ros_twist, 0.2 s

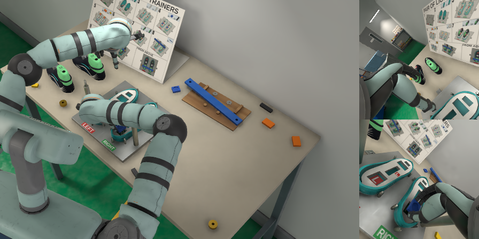R 524 52 64, -1 0 -100, 95 -32 -1, 26, tips 13 19 105, 18 57 105, 3 58 105. L 659 162 213, 0 0 -100, -33 -94 0, 70, tips 13 2 105, 18 -81 106, 3 -81 106. Base. Camera -214 -514 1195, 58 27 -77, 43 -90 1

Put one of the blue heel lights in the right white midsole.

right_twist: {linear: {x: -0.002, y: 0.000, z: -0.009}, angular: {x: 0.00, y: 0.00, z: 0.02}}
right_gripper: {position: 0.011}
right_thumb: {thumb_x: 0.000, thumb_y: 0.000, thumb_z: 0.000}
right_index: {index_x: 0.000, index_y: 0.000, index_z: 0.000}
right_middle: {middle_x: 0.000, middle_y: 0.000, middle_z: 0.000}
left_twist: {linear: {x: 0.000, y: 0.000, z: 0.000}, angular: {x: 0.00, y: 0.00, z: 0.00}}
left_gripper: {position: 0.070}
left_thumb: {thumb_x: 0.000, thumb_y: 0.000, thumb_z: 0.000}
left_index: {index_x: 0.000, index_y: 0.000, index_z: 0.000}
left_middle: {middle_x: 0.000, middle_y: 0.000, middle_z: 0.000}
cmd_vel: {linear: {x: 0.000, y: 0.000}, angular: {z: 0.00}}
